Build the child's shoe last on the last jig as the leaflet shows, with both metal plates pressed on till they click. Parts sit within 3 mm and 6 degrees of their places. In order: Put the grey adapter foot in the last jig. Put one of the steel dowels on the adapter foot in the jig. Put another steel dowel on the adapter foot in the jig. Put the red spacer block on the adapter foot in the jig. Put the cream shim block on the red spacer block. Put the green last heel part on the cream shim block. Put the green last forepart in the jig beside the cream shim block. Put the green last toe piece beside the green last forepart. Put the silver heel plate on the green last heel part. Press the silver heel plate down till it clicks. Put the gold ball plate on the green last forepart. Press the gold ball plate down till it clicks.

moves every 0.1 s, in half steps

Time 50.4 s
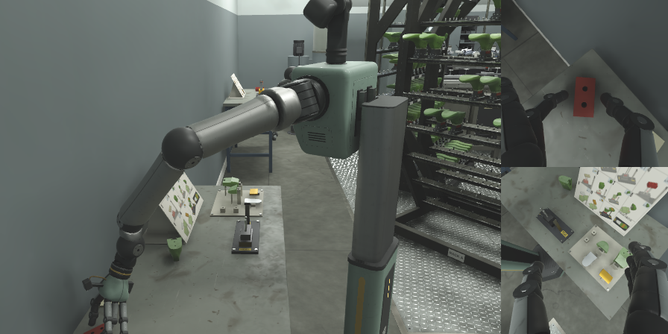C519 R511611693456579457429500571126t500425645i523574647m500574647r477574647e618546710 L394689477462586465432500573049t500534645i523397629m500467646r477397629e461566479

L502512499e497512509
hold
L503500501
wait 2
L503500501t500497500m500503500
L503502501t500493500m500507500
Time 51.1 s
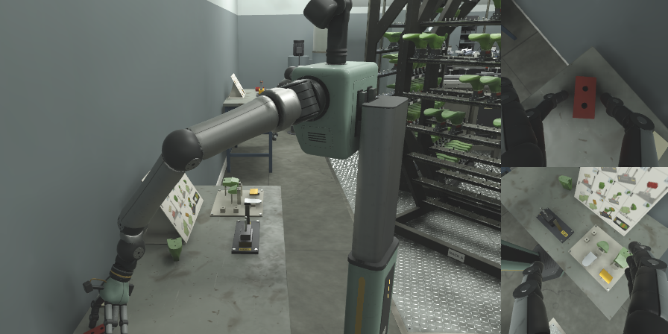C519 R511611693456579457429500571126t500425645i523574647m500574647r477574647e618547710 L394691477462586465432500573049t500534645i523397629m500467646r477397629e461567480

L502502499t500490500m500510500
Lt500488500m500512500
Lt500488500m500512500
Lt500497499m500504499
Lt500489496i500502502m500517493r500502502
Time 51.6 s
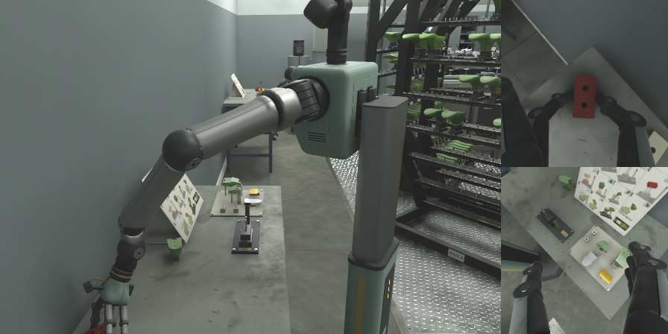C519 R512611693456579457429500571126t500425645i523574647m500574647r477574647e618547710 L394691477462586465432499573029t500525646i523397629m500478647r477397629e461567480

Lt500480491i500505505m500531484r500505504
Lt500477490i500508506m500533483r500508506
Lt500476490i500507506m500534483r500507506
Lt500483494i500506505m500526489r500506505
Lt500489497i500507505m500517494r500507505
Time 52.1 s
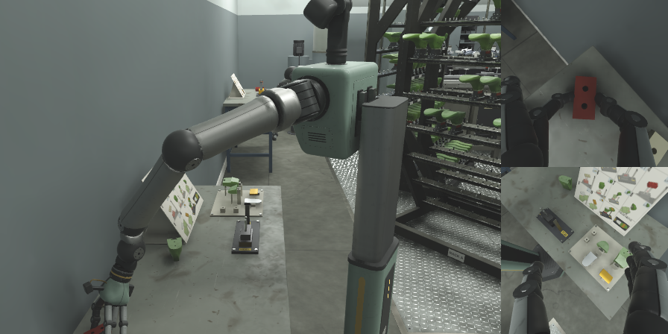C519 R511611693456579457429500571126t500425645i523574647m500574647r477574647e618547710 L394691477462586465432500573026t500523644i523405636m500479646r477405636e461567480

L503496501t500490497m500516495
L503486501500496500500t500489496m500518493
L502476503500492500500t500486495i500504503m500522491r500506504
L507466507502482499500t500487495i500505503m500520492r500506504
L511460514503472498500t500490497i500504502m500516495
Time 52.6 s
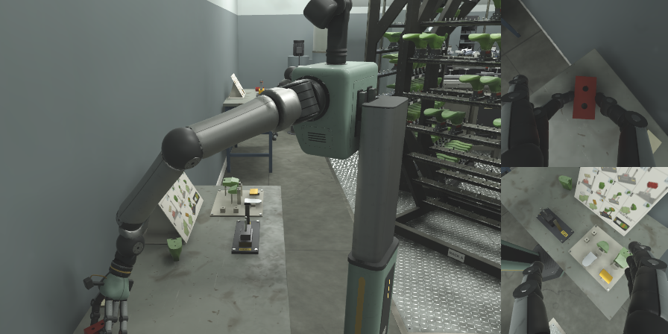C519 R511611693456579457429500571126t500425645i523574647m500574647r477574647e618547710 L395687477465586463427500568027t500524644i523413641m500479646r477413641e461565479

L519456526505460497500t500488496i500501500m500518493r500502501
L527456538505450497500t500486495i500501500m500522491r500499499
L535460547505446497500t500483494i500503501m500526489r500499499
L540464550507444496500t500481493i500504502m500529487r500501500
L543466556508440497500t500478491i500504502m500532484r500503501
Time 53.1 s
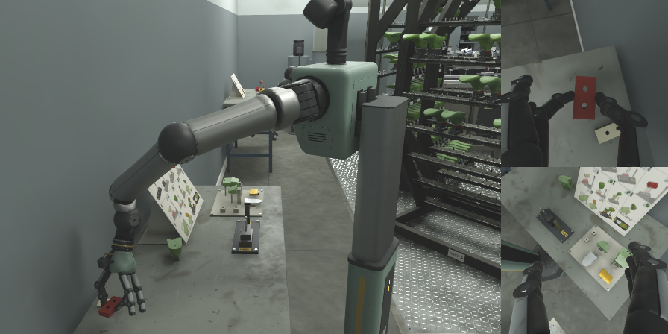C519 R511611693456579457429500571126t500425645i523574647m500574647r477574647e618547710 L403676487486589457404499529027t500524644i523418643m500479646r477415642e458564484

L545468559506438498500t500476490i500504502m500535482r500503502
L551472560506440498500r500504502e477496541
L551476560506442498500e479484537
L549476561504440500500r500501500e481480536
L552478562504440500500i500501500r500501500e481474534
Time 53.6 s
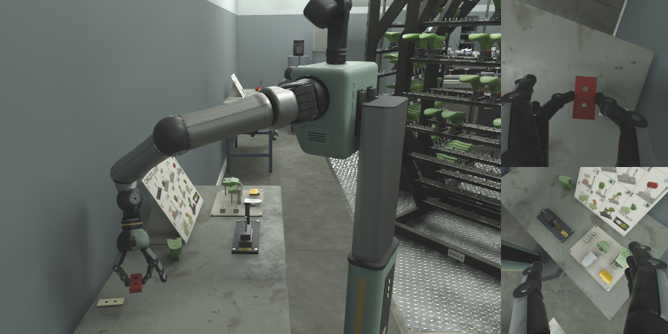C519 R511611693456579457429500571126t500425645i523574647m500574647r477574647e618547710 L416669504510592462404499473026t500523644i523421645m500479646r477420645e453561491

L553480563504442502500e484474527
L553480563504440502500r500502501e486472523
L553482563503440501500e492480517
L555484562503440501500e494486509
L555486562503440501500e498488501
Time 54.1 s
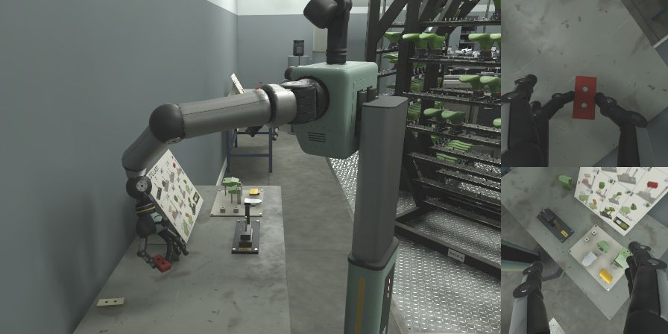C519 R512612693456579456429500571126t500425645i523574647m500574647r477574647e619547710 L431664522526593475433499426026t500523644i523422645m500479646r477422645e451554495

L555484562502440499500e501494497
L555486562502440499500
L556488561502440499500
L555488562502440499500
L555488562501440497500
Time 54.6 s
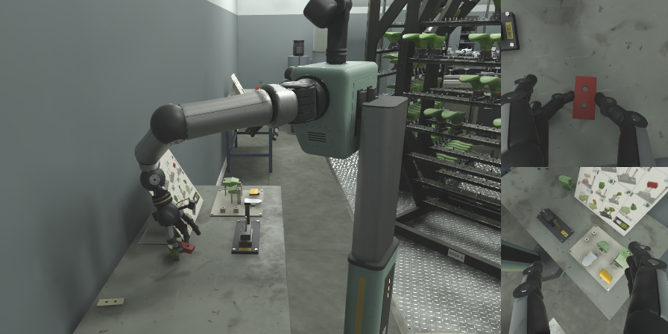C519 R512611693456579456429500571126t500425645i523574647m500574647r477574647e619546710 L446661540535593494483500401026t500523644i523422645m500479646r477422645e453554490

L555488562501440497500
L556490561501440497500
L555490560501440494500
L555492560501440494500
L552494559504440495500
